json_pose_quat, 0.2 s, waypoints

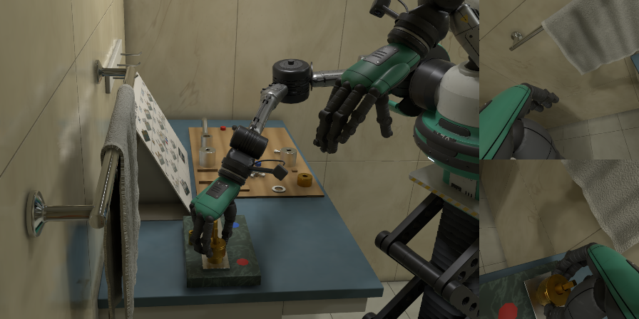R 645 -73 70, -1 0 -100, 94 35 -1, 34, tips 14 22 124, 24 72 125, 6 71 125, -10 40 61, -21 40 55. L 561 206 402, 0 0 -100, -100 0 0, 96, tips 15 12 123, 21 -106 124, 4 -106 125, -13 -107 122, -28 -104 102. Base. Camera 1053 780 669, -43 -81 -39, -89 45 5
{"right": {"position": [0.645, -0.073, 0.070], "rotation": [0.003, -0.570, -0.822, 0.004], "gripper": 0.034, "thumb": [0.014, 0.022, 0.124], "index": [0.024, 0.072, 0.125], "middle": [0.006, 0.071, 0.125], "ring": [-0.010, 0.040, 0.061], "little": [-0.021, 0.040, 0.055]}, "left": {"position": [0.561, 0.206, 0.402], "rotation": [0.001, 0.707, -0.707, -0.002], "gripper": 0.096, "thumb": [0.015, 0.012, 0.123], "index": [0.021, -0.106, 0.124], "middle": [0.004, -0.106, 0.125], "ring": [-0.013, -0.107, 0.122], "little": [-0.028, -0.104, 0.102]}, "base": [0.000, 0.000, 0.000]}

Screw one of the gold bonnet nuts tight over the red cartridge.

{"right": {"position": [0.645, -0.072, 0.070], "rotation": [0.000, -0.728, -0.685, 0.005], "gripper": 0.020, "thumb": [0.017, 0.036, 0.121], "index": [0.023, 0.065, 0.124], "middle": [0.006, 0.062, 0.123], "ring": [-0.010, 0.040, 0.058], "little": [-0.021, 0.040, 0.053]}, "left": {"position": [0.560, 0.206, 0.402]}}
